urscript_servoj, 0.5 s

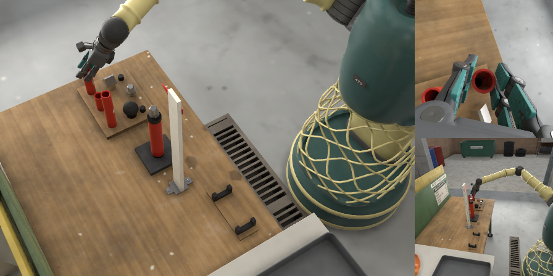R joints 124 51 42 78 86 58 64, 937 -596 130, 44 -32 -84, -60 -80 -1, 32. Torso joints 453. Base. Camera 1371 641 1577, -35 -44 -83, -80 60 2
servoj([2.1717, 0.8830, 0.7261, 1.3549, 1.4935, 1.0073, 1.1220])
rq_move(182)
set_torso([0.453])
set_base([0.000, 0.000, 0.0000])

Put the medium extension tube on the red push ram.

servoj([2.2322, 0.8817, 0.7452, 1.3514, 1.5338, 1.0642, 1.0552])
rq_move(255)
set_base([0.000, 0.000, -0.0001])
